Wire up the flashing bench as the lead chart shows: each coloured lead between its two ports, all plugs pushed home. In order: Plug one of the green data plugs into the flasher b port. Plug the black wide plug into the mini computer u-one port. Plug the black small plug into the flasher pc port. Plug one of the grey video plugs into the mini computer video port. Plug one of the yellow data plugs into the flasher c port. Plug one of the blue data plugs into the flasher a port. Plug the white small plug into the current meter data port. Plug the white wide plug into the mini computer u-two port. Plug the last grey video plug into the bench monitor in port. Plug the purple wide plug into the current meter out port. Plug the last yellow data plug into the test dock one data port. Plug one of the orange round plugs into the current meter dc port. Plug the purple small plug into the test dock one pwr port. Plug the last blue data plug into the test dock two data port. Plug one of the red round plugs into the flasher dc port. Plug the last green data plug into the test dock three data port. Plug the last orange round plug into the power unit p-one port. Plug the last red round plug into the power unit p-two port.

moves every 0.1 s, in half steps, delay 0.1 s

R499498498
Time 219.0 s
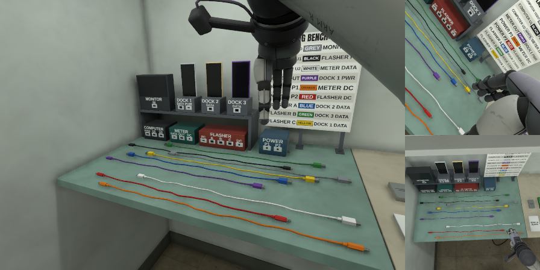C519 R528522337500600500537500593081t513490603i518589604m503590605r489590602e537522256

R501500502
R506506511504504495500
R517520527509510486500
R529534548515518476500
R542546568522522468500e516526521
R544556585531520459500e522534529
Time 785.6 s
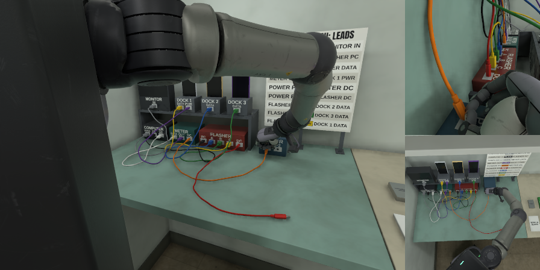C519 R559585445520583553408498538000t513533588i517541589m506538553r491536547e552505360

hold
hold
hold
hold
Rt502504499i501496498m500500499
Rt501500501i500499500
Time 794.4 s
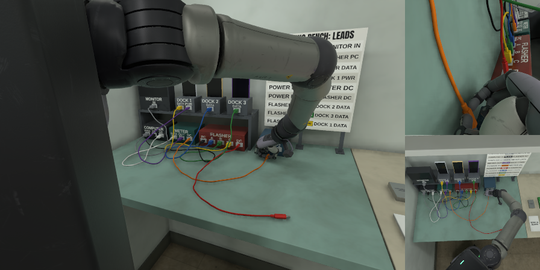C519 R559592440523590537415500552002t515527590i516545591m505537558r492534552e552506359

R497470499t500503500i501496499r500500498
R499470498t500503499m500500498r500501498
R498472501
R498478501
hold
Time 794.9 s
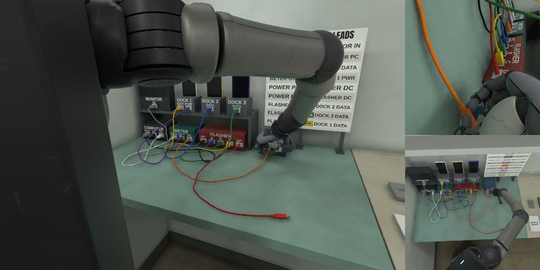C519 R559587440523590537415500552002t514526591i516545592m505537555r492535549e553504356

hold
R497496499
hold
hold
R490482485500496500500t500504498i500495497
R480468470500492500500t501507497i501493496r500501499
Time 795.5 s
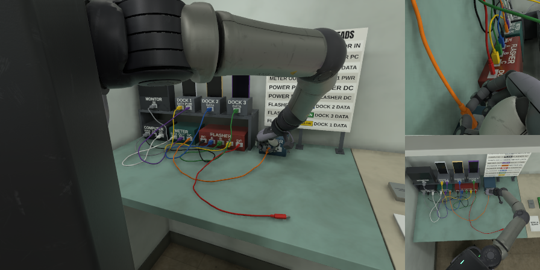C519 R559586440523590537415500552002t514526591i516545592m505537555r492535549e553503355

R467456450500486500500i501493495m500501499
R461458443500482500500t501508497i502492495r500501498
R473476466500484500500m500501498
R493498499t501510496i502490494
R502508517t501508496i502492495
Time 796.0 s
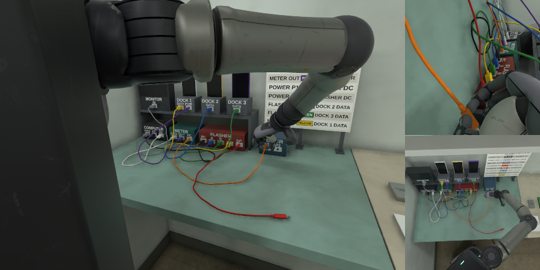C519 R554579432519590539410500544002t514526591i516544592m505538553r492536547e556500345

R504508516t501508497
R501502506
hold
hold
hold
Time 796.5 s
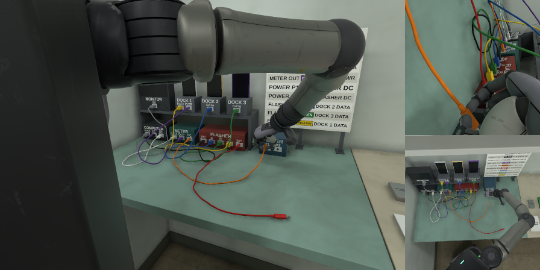C519 R554580435519590539410500543002t514527591i516544592m505538553r492536547e556501348

R500522509493502504500
R505542518485504506500
R509546529485504506500
R512532536
R510514528496502502500
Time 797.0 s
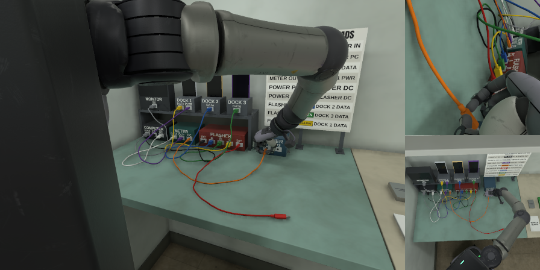C519 R555586437517593532410501545002t514527591i516544592m505538553r492536547e554502355

hold
hold
R500498500
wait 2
R499498503
R501498506498500501500
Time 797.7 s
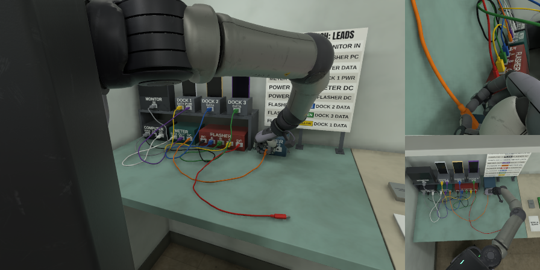C519 R557588440516594531411500545002t514527591i516544592m505538553r492536547e551504360

R502498508
R503498510
R502498508
R502496508
hold
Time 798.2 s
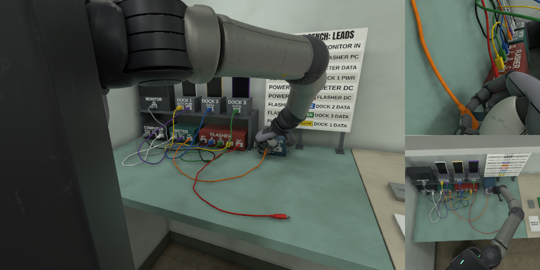C519 R557588442516594531411500545002t515527591i516544592m505538553r492536547e550505363

R500492504t500509496i502491494
R502490504t500511495i502489493
R502490504t500512494i503488491
R502490504t500514493i503487490
R500492504t501515492i503486489
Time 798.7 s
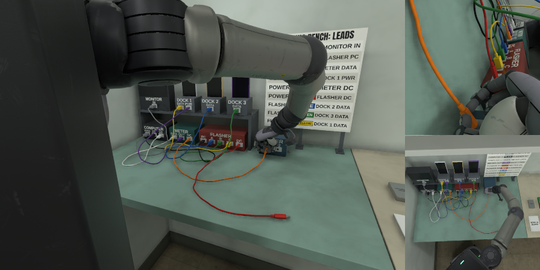C519 R558587442516594530411500545002t515527591i516544592m505538553r492536547e550505363

R500492504t501517491i504484488
hold
hold
hold
R501496506512500494500t501520488i504483485
